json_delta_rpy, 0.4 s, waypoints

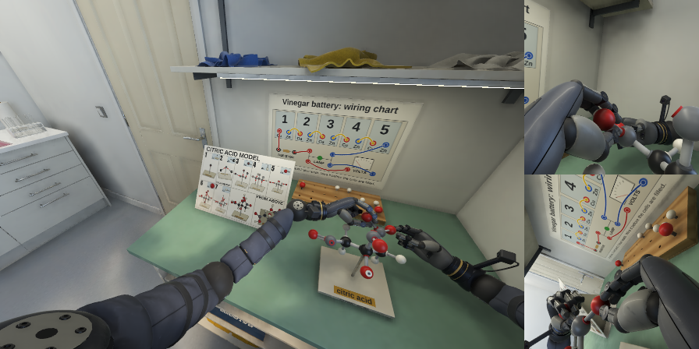R 628 -234 132, -18 96 23, 97 21 -10, 6, tips 15 37 125, 23 56 126, 6 60 127, -10 40 66, -21 39 60. L 597 -138 169, -14 -90 -42, -69 39 -61, 0, tips 15 -44 120, 24 -60 123, 5 -56 122, -10 -43 56, -22 -42 51. Base. Head 22 33. Camera 135 31 590, 78 31 -55, 37 -93 0

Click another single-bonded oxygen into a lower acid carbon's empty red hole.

{"right": {"position": {"x": -1.3, "y": 0.2, "z": 0.6}, "rotation": {"roll": 0.4, "pitch": -0.2, "yaw": 0.4}, "grip": 0.05, "thumb": {"thumb_x": 0.2, "thumb_y": 0.1, "thumb_z": 0.0}, "index": {"index_x": 0.2, "index_y": -0.7, "index_z": 0.4}, "middle": {"middle_x": 0.5, "middle_y": -2.6, "middle_z": 0.5}, "ring": {"ring_x": -0.1, "ring_y": 0.0, "ring_z": 0.1}, "little": {"little_x": -0.1, "little_y": -0.2, "little_z": -0.6}}, "left": {"position": {"x": -0.7, "y": -0.7, "z": 0.0}, "rotation": {"roll": -0.5, "pitch": -0.3, "yaw": 0.2}, "grip": 0.04, "thumb": {"thumb_x": -0.1, "thumb_y": 3.0, "thumb_z": 0.1}, "index": {"index_x": 0.1, "index_y": -3.6, "index_z": 0.2}, "middle": {"middle_x": -0.1, "middle_y": -3.1, "middle_z": -0.9}, "ring": {"ring_x": -0.1, "ring_y": -0.1, "ring_z": -0.1}, "little": {"little_x": 0.3, "little_y": -0.1, "little_z": 0.0}}, "base": {"forward": 0.1, "left": 0.0, "turn_left": 0.0}, "head": {"pan": -0.2, "tilt": 0.0}}
